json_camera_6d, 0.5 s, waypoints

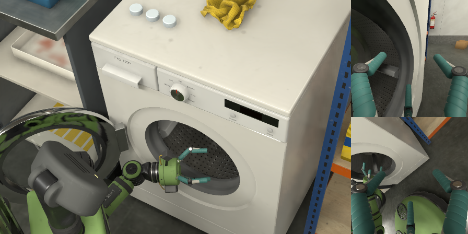R 186 394 1507, 24 -19 95, 82 56 -9, 102. L 99 158 1750, 99 -6 -15, -11 44 -89, 102. Camera 1940, -7 -63 -77
{"right": {"position": [0.186, 0.394, 1.507], "rotation": [0.514, -0.808, -0.287, 0.825, 0.558, -0.094], "gripper": 0.102}, "left": {"position": [0.099, 0.158, 1.750], "rotation": [-0.116, -0.898, -0.425, -0.109, 0.437, -0.893], "gripper": 0.102}}

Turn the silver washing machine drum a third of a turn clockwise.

{"right": {"position": [0.186, 0.394, 1.507], "rotation": [0.514, -0.808, -0.287, 0.825, 0.558, -0.094], "gripper": 0.102}, "left": {"position": [0.152, 0.083, 1.823], "rotation": [-0.397, -0.909, 0.130, -0.101, -0.098, -0.990], "gripper": 0.102}}
